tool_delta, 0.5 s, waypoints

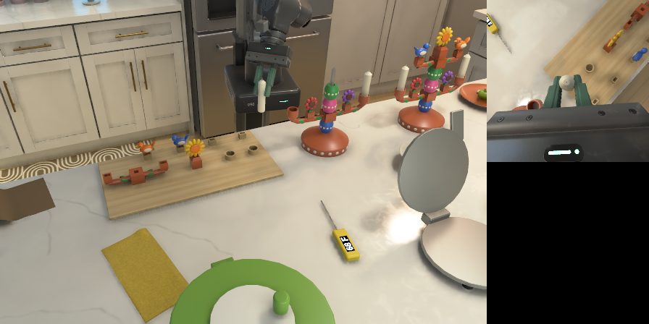R 47 500 1000, -20 82 -54, -93 0 36, 19. Base. Camera 1613, 0 59 81, 100 0 0

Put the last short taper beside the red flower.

R458424444503500498481 B500500500
